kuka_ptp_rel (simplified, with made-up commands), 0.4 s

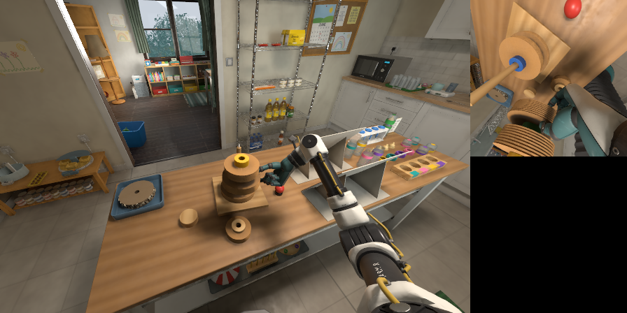R joints 30 42 91 91 -101 120, 508 -283 250, 19 98 -7, -1 -7 -100, 15, tips 15 26 124, 15 67 125, 7 45 63, -10 42 56, -22 42 51. Torso joints 389. Base. Head -20 36. Camera 81 -36 706, 75 -28 -60, -34 -94 0

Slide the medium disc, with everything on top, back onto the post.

PTP_REL {A1 11.59, A2 -0.89, A3 -3.40, A4 -2.59, A5 -3.59, A6 9.02}
GRIP(0.4)
